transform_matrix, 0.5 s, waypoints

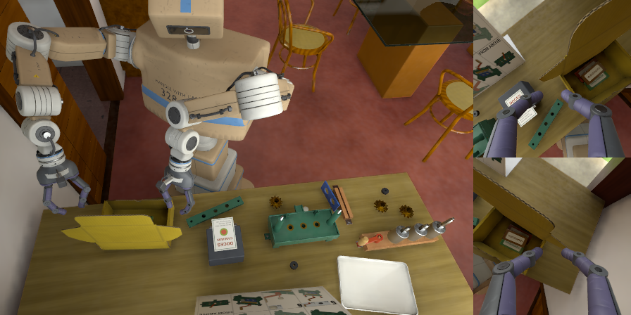R 547 -131 277, 38 24 -90, 80 -57 18, 30, tips 0 -24 146, 0 23 147. L 419 125 240, 43 4 -90, -10 -99 -9, 29, tips 0 23 146, 0 -22 146. Base. Camera 701 395 1047, -54 -18 -82, -38 92 5
right matrix: 0.468 0.800 0.376 0.547 0.785 -0.571 0.239 -0.131 0.406 0.184 -0.895 0.277; gripper: 0.030; thumb: 0.000 -0.024 0.146; index: 0.000 0.023 0.147
left matrix: 0.896 -0.097 0.433 0.419 -0.126 -0.991 0.038 0.125 0.426 -0.089 -0.900 0.240; gripper: 0.029; thumb: 0.000 0.023 0.146; index: 0.000 -0.022 0.146
base: 0.000 0.000 0.000

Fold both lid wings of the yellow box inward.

right matrix: 0.422 0.827 0.372 0.564 0.814 -0.526 0.247 -0.133 0.400 0.198 -0.895 0.270; gripper: 0.029
left matrix: 0.887 -0.139 0.440 0.434 -0.168 -0.986 0.026 0.126 0.430 -0.096 -0.897 0.246; index: 0.000 -0.023 0.147
base: 0.000 0.000 0.005
